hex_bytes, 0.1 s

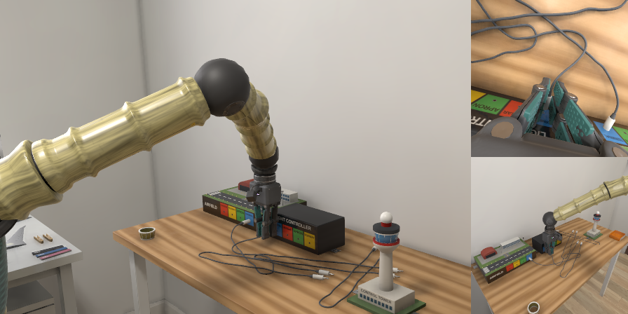R 62 554 1513, -1 100 1, -61 -1 79, 10. Camera 594, -1 21 98, 100 5 0

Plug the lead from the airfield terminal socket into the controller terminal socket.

7E88027FB800800800FFF
